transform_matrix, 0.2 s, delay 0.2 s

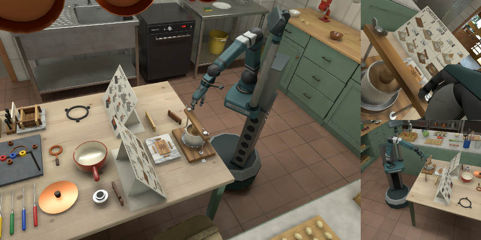R 198 511 218, 1 0 -100, 28 96 0, 31, tips 15 14 124, 14 76 125, 6 44 74. Base. Camera -290 1610 1201, 35 -65 -68, -84 -54 8
matrix: -0.960 0.280 0.007 0.198 0.280 0.960 0.002 0.511 -0.006 0.004 -1.000 0.218; gripper: 0.031; thumb: 0.015 0.014 0.124; index: 0.014 0.076 0.125; middle: 0.006 0.044 0.074
base: 0.000 0.000 0.000

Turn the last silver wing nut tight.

matrix: -0.951 0.310 0.006 0.222 0.310 0.951 0.001 0.539 -0.005 0.003 -1.000 0.218; gripper: 0.032; index: 0.016 0.079 0.125
